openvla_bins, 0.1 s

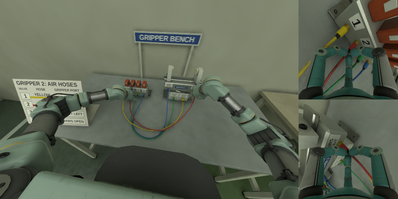R 316 -38 699, 10 10 99, -12 99 -9, 8, tips 0 -13 131, 10 5 132, -10 5 132. L -143 -31 808, 15 4 99, 17 -99 1, 8, tips 0 14 132, 10 -4 132, -10 -4 132. Base. Camera 613, 0 -68 -73

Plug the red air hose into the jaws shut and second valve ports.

128 128 128 128 128 128 41 128 127 128 128 128 128 128 128 128 128 128 128 128 128 128 40 128 128 128 128 128 128 128 128 128 128 128 128
